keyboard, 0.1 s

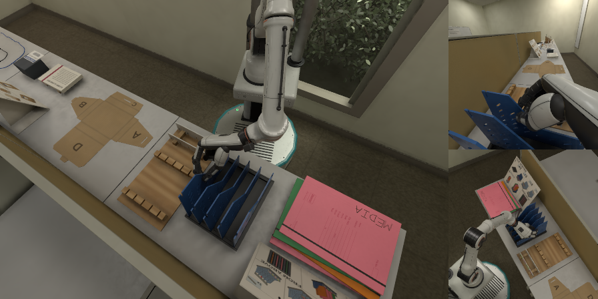R -109 699 304, -40 74 -55, -84 -6 53, 0, tips 21 57 177, 34 77 178, 9 77 178, -15 60 80, -31 59 72. Base. Camera 874, -4 86 50, 100 5 0

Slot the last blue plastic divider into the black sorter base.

> a1 f3 s2 i1 l1
